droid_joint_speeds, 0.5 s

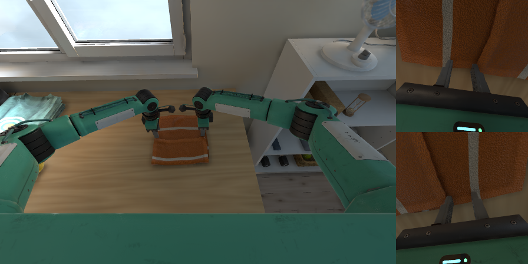R joints 67 14 -92 73 71 -77 -31, 621 -22 778, -1 0 -100, 100 3 -1, 36. L joints 59 36 -79 86 65 -81 -38, 610 203 780, 0 1 -100, -100 -3 0, 36. Torso joints 673. Base. Head 0 54. Camera 129 1 1453, 58 0 -81, 0 -100 0

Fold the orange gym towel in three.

[0.09, -0.12, 0.08, -0.29, 0.08, -0.07, -0.19, 0.64, 0.12, -0.10, 0.06, -0.23, 0.08, -0.07, -0.16, 0.64, 0.000, 0.000, 0.000, 0.000, 0.00, 0.00]
